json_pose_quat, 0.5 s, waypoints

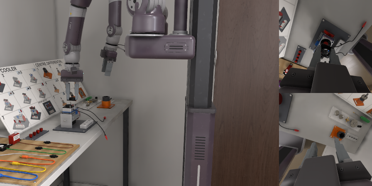R 322 -305 984, 24 -12 -96, 48 -85 22, 52. L 418 -51 896, 2 -1 -100, -97 -25 -2, 27. Base. Camera -41 1166 1159, 12 -97 -19, -99 -12 1
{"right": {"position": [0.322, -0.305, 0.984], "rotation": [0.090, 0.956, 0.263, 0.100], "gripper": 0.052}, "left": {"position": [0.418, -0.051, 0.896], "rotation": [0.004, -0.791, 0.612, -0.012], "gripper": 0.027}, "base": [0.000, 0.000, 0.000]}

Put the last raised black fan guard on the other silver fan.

{"right": {"position": [0.322, -0.304, 0.984]}, "left": {"position": [0.422, -0.060, 0.894], "rotation": [0.002, -0.783, 0.623, -0.002], "gripper": 0.021}}
